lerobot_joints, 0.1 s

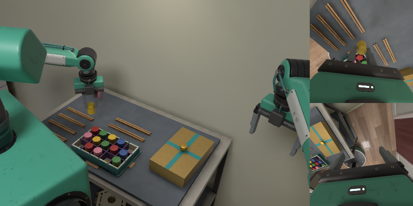R joints 102 46 -86 85 -82 103 -139, 646 -301 316, 0 0 -100, 0 -100 0, 110. L joints 96 69 -102 112 89 -83 -79, 516 383 131, 0 0 -100, 85 -53 0, 30. Torso joints 616. Base. Camera -39 -472 858, 61 55 -58, 70 -72 5
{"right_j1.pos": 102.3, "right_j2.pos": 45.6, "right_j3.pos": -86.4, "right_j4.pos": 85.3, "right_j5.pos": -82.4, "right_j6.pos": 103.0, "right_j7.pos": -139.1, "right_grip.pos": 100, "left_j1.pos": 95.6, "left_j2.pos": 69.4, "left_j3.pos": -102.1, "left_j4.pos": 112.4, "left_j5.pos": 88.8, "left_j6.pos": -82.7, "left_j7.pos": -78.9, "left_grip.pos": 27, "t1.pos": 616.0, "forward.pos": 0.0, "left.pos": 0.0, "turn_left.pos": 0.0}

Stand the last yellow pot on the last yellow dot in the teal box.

{"right_j1.pos": 102.5, "right_j2.pos": 45.5, "right_j3.pos": -86.3, "right_j4.pos": 85.2, "right_j5.pos": -82.2, "right_j6.pos": 103.3, "right_j7.pos": -139.1, "right_grip.pos": 100, "left_j1.pos": 96.2, "left_j2.pos": 66.5, "left_j3.pos": -102.5, "left_j4.pos": 118.3, "left_j5.pos": 88.8, "left_j6.pos": -82.6, "left_j7.pos": -70.2, "left_grip.pos": 19, "t1.pos": 613.1, "forward.pos": 0.1, "left.pos": 0.2, "turn_left.pos": 0.0}
